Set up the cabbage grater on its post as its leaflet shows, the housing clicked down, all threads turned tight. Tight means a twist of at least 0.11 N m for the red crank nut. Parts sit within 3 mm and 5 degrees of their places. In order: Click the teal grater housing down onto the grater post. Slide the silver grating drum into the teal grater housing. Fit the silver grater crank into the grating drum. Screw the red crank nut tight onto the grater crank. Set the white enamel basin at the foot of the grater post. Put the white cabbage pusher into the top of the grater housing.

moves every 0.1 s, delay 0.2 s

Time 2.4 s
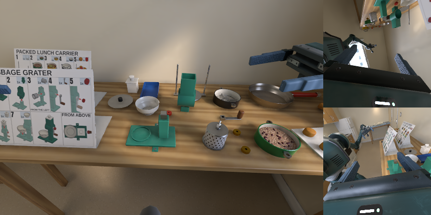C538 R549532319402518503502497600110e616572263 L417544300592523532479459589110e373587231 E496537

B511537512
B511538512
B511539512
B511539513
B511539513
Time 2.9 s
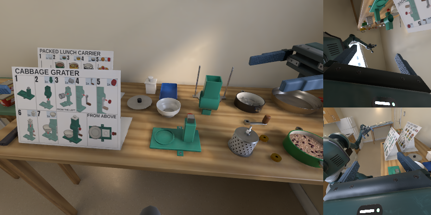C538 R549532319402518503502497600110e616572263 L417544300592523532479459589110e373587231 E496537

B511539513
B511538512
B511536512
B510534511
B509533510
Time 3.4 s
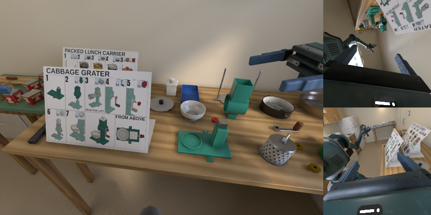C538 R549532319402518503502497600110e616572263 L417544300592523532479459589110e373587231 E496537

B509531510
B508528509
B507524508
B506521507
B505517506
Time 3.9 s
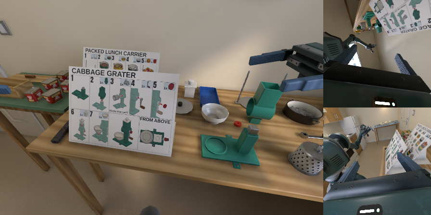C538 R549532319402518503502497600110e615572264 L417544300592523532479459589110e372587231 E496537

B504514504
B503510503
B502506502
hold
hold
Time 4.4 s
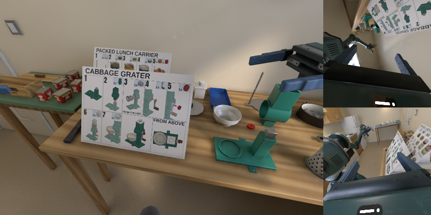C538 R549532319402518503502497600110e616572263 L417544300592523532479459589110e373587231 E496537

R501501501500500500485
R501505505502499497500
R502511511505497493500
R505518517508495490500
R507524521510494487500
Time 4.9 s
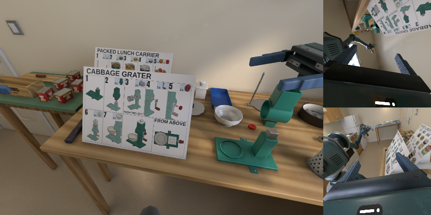C538 R549533320402520502502496600097e616571264 L417544300592523532479459589110e373587231 E496537

R509526522510494485500
R510525521510493485500
R513523518511493485500
R516523516511493485500e498488510
R519521513510493485500e505482502
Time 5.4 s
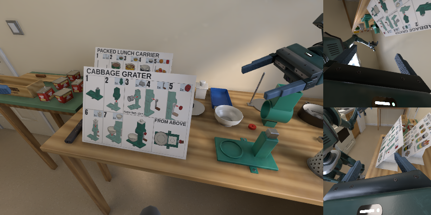C538 R553544330409542497488481597095e612568273 L417544300592523532479459589110e373587231 E496537

R521520512510493485500e508478499
R523518510511494485500e508479498
R525518509511494485500e506484498
R526516508511493485500e506485496
R527515507511493485500e506486496
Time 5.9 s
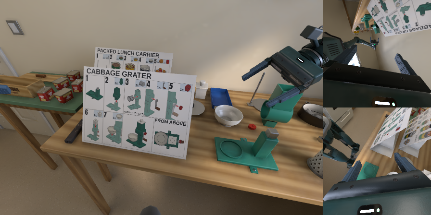C538 R563556337425566496468469590095e614559276 L417544300592523532479459589110e373587231 E496537

R529513507511493485500e506486495
R530512506510493485500e506488493
R530511506510493485500e506489492
R530510506511493485500e505494493
R530508507511493485500e504496494
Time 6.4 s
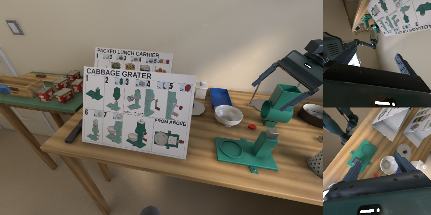C538 R579563340446584502447465577095e617552273 L417544300592523532479459589110e373587231 E496537

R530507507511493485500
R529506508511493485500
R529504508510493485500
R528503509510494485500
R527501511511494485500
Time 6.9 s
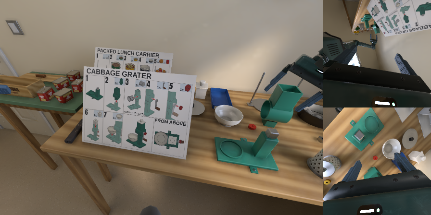C538 R595568344470595514428468562095e620549269 L417544300592523532479459589110e373587231 E496537

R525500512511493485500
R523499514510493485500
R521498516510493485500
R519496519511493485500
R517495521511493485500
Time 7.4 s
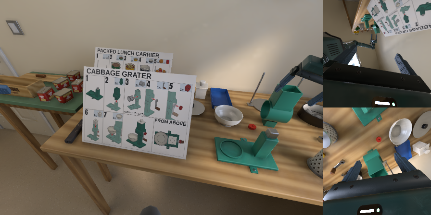C538 R609568350494595529414480547095e621548266 L417544300592523532479459589110e373587231 E496537

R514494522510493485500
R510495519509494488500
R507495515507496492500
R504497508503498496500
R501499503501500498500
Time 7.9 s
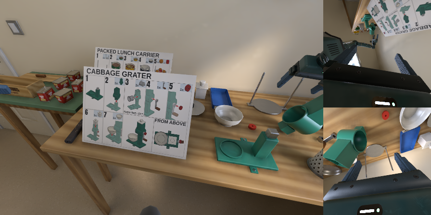C538 R617566360514588546406497533095e621548266 L417544300592523532479459589110e373587231 E496537

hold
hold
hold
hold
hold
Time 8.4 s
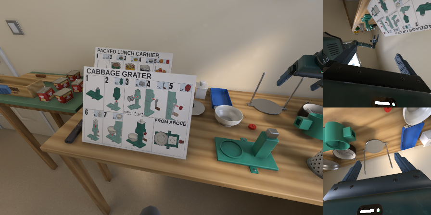C538 R618565362517585549405500532095e621548267 L417544300592523532479459589110e373587231 E496537

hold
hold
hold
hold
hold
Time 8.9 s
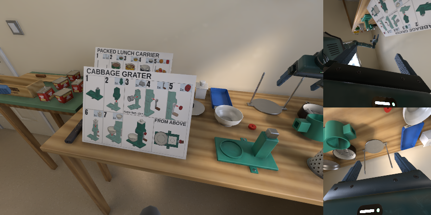C538 R618565362517585549405500532095e621548267 L417544300592523532479459589110e373587231 E496537

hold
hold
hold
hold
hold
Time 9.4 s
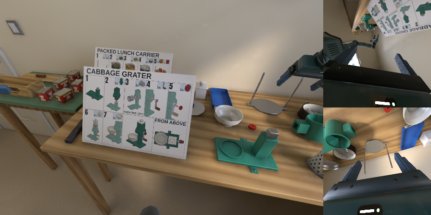C538 R618565362517585549405500532095e621548267 L417544300592523532479459589110e373587231 E496537

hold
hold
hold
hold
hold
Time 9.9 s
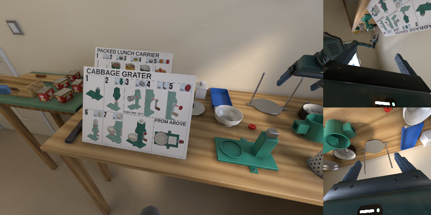C538 R618565362517585549405500532095e621548267 L417544300592523532479459589110e373587231 E496537

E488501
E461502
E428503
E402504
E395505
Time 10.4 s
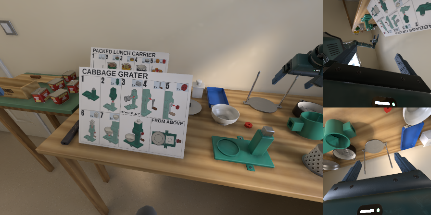C538 R612565368514585550404500528095e619548273 L414544297590523537475459588110e373587226 E493538

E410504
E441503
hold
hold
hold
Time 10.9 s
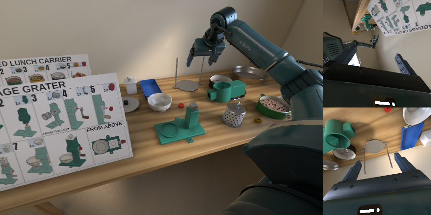C539 R534564406490585551402500481095e583548325 L390543253563523574437459566110e386586171 E466539

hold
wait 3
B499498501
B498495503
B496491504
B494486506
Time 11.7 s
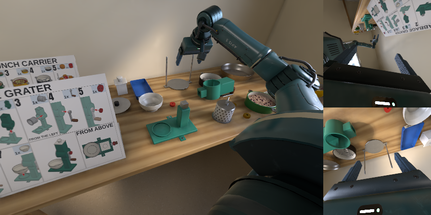C540 R527564408488585551403500477095e580548328 L389543248560523576435459564110e389586166 E464539

B492482508
B491479510
B489476511
B488473512
B487469514
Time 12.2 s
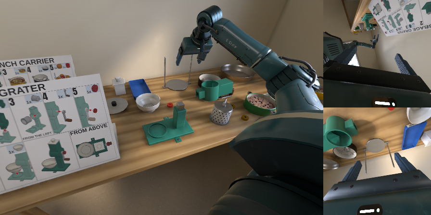C540 R527564408488585551403500477095e579548328 L389543248560523576435459564110e388586166 E464539

B486467515
B485465516
B484463517
B484462517
B483461517
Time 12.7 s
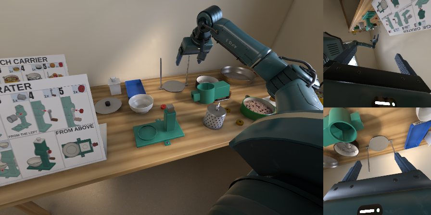C540 R527564408488586550403500477095e579548328 L389543248560523576435459564110e388586166 E464539

B483461518
B483461518
B484461518
B484461517
B484462517
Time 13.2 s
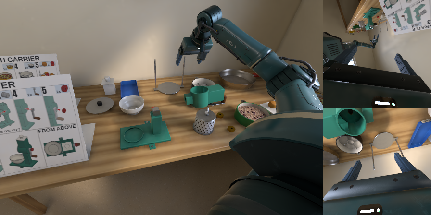C540 R527564408488585551403500477095e579548328 L389543248560523576435459564110e388586167 E464539

B484464516
B485467516
B487469514
B488471513
B489474512
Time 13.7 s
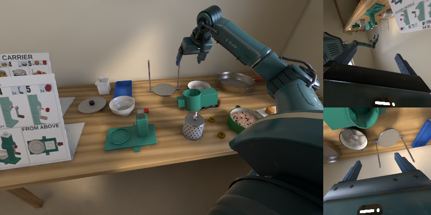C540 R527564408488585550403500477095e579548328 L389543248560523576435459564110e388586166 E464539

B490477511
B492481508
B493485507
B495489505
B497493503
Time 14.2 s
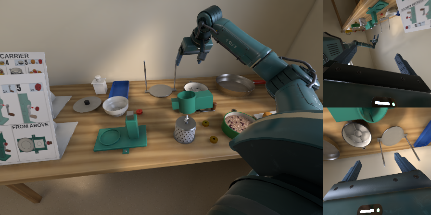C540 R527564408488585551403500477095e580548329 L389543248560523576435459564110e389586167 E464539

B498496501
hold
hold
hold
hold
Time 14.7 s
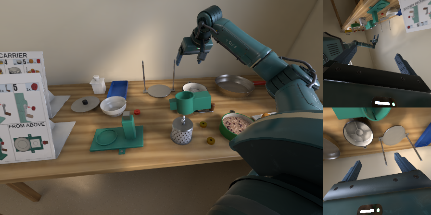C540 R527564408488585550403500477095e579548328 L389543248560523576435459564110e388586166 E464539

hold
R501501499498503502490
R503502499495506503500
R505503498492510505500
R506504496490512507500
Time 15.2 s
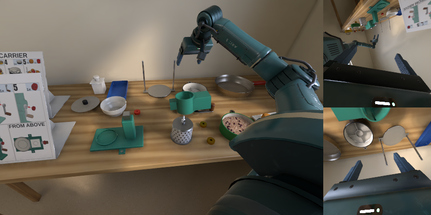C540 R527565407488586549402498480086e579548328 L389543248560523576435459564110e388586167 E464539

R507506495488514507500
R508507495488514507500
R508508494489514507500
R509509494489515507500
R510508494489515507500
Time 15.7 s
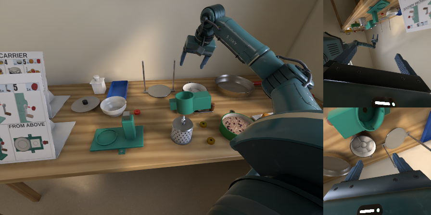C540 R530567405487593535401484505085e577548330 L389543248560523576435459564110e388586166 E464539

R510508494489514507500
R511509493489514507500
R511509493489514507500
R511509493489514506500
R510509493488514507500
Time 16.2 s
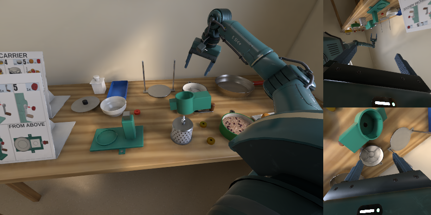C540 R535572402482596521408476532085e578548329 L389543248560523576435459564110e388586166 E464539

R510509493489514507500
R511509493489514507500
R511509493489515507500
R511509493489515507500
R510509493489514507500
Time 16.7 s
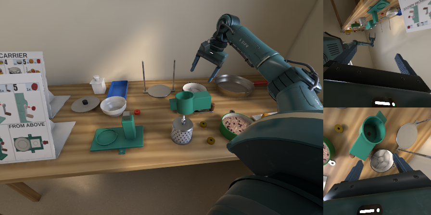C540 R541577398472596506426474562085e581549327 L389543248560523576435459564110e388586167 E464539

R510509493489514507500
R510508494489514507500
R510508494488514507500
R510508494488514507500
R509507495489514507500
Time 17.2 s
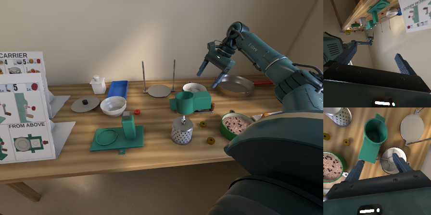C540 R547582394460592496449481584085e584549325 L389543248560523576435459564110e388586167 E464539

R508506495489514507500
R507506495489514507500
R507506496489514506500
R507505496489514506500
R506505496489515507500
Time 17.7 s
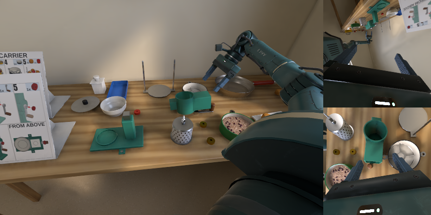C540 R551585391446584490474495596085e587550322 L389543248560523576435459564110e388586166 E464539

R505504497489514507500
R504502498491511506500
R502501499494508504500
R501501499497504502500
hold
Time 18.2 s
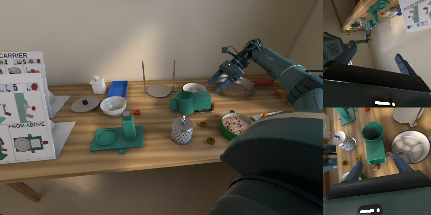C540 R554587390435576490496510599085e590550320 L389543248560523576435459564110e388586166 E464539

hold
hold
R496504499
R491509497499500500500
R485515495
R481519494499499501500
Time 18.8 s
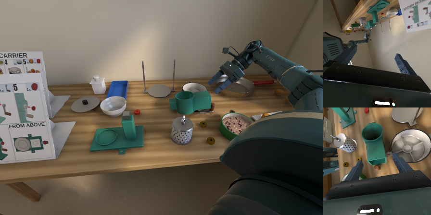C540 R553588389434574490500513599085e590550319 L389543248560523576435459564110e388586167 E464539

R479522495
R479523496
R480522496
R483519497
R488514498
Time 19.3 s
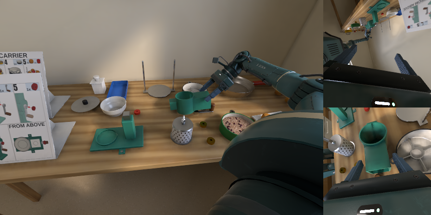C540 R545597387433574489498514599085e591552319 L389543248560523576435459564110e388586166 E464539

R492509499
R496504500
hold
R500500500
R500500500500500500460
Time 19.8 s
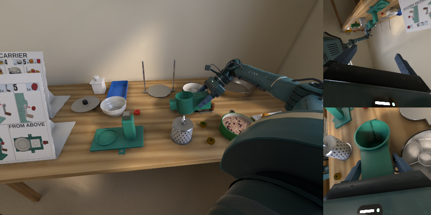C540 R538605386433574489498514599085e590555319 L389543248560523576435459564110e388586166 E464539

R500500500500500500460
R500500500500500500460
R500500500500500500460
R500500500500500500490
R500500500500500500490
